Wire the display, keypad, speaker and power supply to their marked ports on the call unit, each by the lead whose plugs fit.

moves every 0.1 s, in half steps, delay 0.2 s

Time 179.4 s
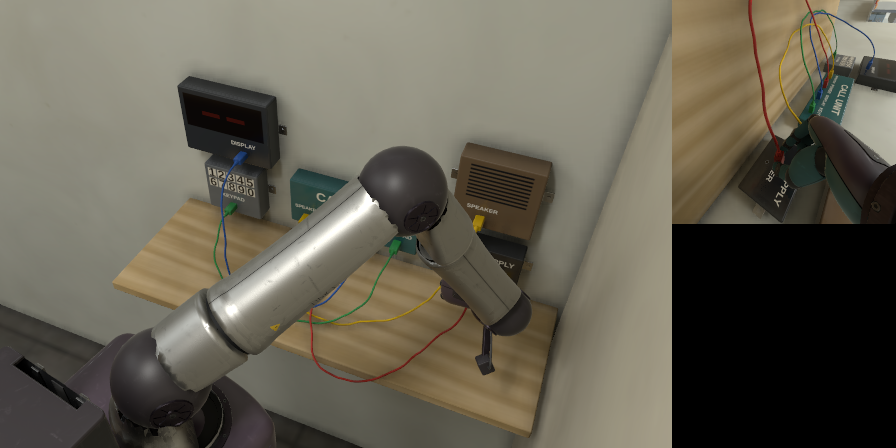C543 R569724452550556567414523545005t515533624i516560626m507545563r490543556l478542551e522614387

R501500506500496500500
hold
hold
hold
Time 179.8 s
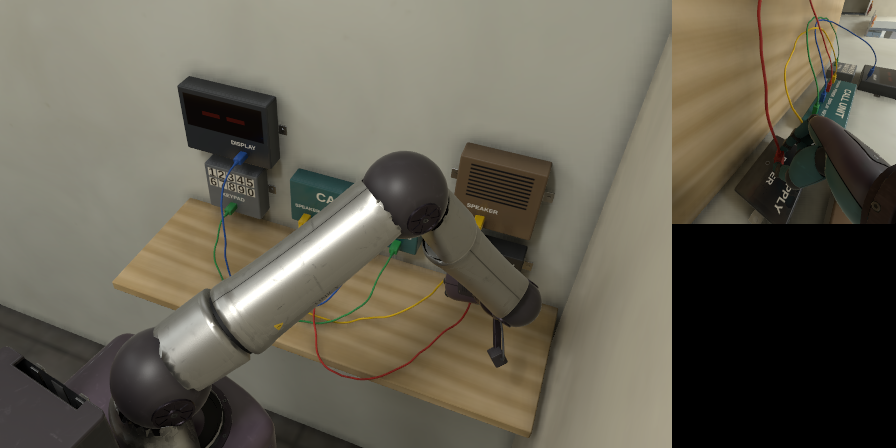C543 R571725455546556569411524539005t515532624i516560625m507545564r490542557l478542552e523617390

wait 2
R502508499498500501500
R505520502
R507528505496500500500
R507530505
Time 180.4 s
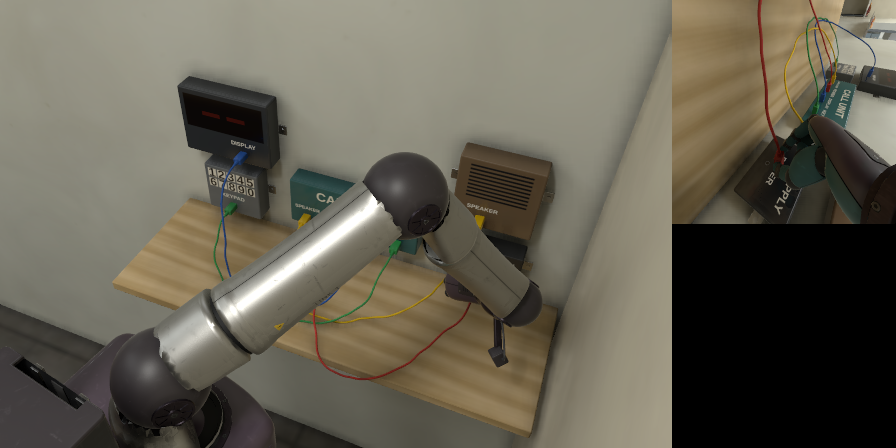C543 R571726456545556569411524539005t515532624i516560625m507545564r490542557l478542552e523618390

R505524504
R505516502498500501500
R504508503e506512499
R503500505
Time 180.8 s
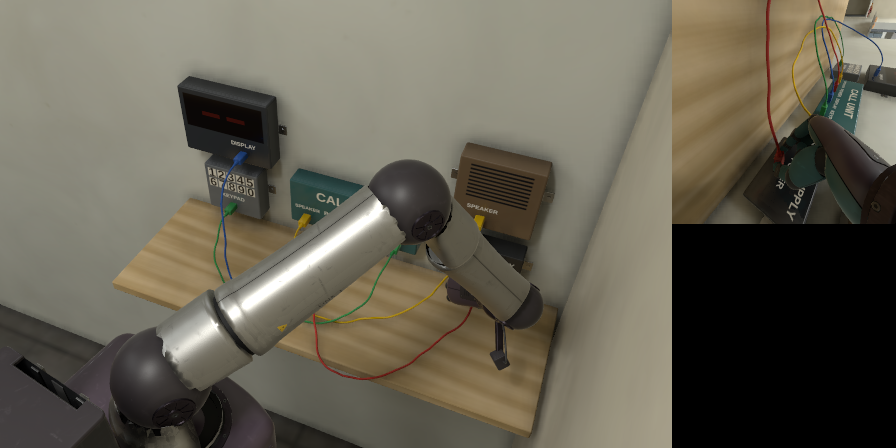C543 R572730457545558568411524538005t515532624i516560625m507545564r490542557l478542552e524622392

R502498508
R502498508
R500500509
R501498506
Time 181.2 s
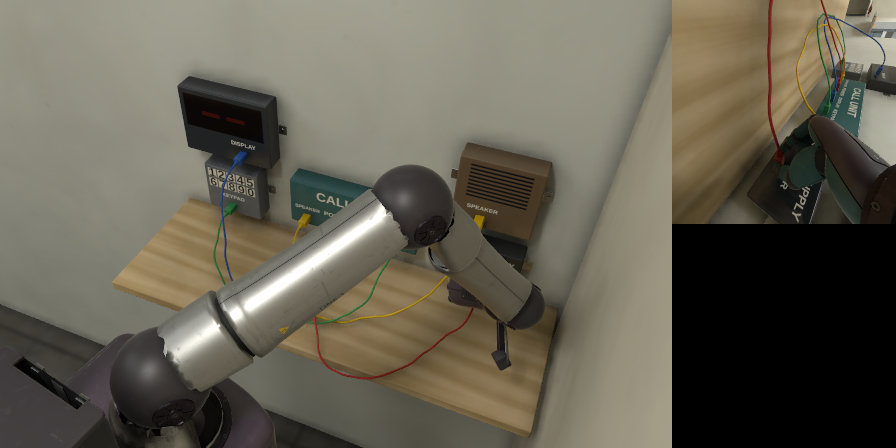C543 R573732457545558568411524538005t515532624i516560625m507545564r490542557l478542552e525623392

hold
Rt501508499i501492498m500500501r500500501l500499501
Rt501509498i502491497r500501500l500499500
Rt501511498i502489497m500500499l500500499
